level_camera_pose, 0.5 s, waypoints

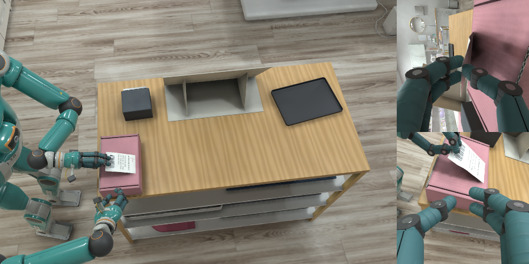R -278 1218 401, -4 59 80, 92 -30 27, 16, tips 0 -17 146, 12 16 146, -12 16 147. L -328 1257 545, 96 26 8, -26 96 -2, 0, tips 0 6 144, 12 -6 147, -12 -6 146. Base. Camera 2203, 1 88 47, 100 -1 0
R431805350496559580592470527016t500500500i500500500m500500500 L418814386596526508474596498000t500500500i500500500m500500500 B500500500

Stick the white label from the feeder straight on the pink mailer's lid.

R435813373496560580592470527016i500501500 L417819386580560508440580495000t500492496i500509496m500507497
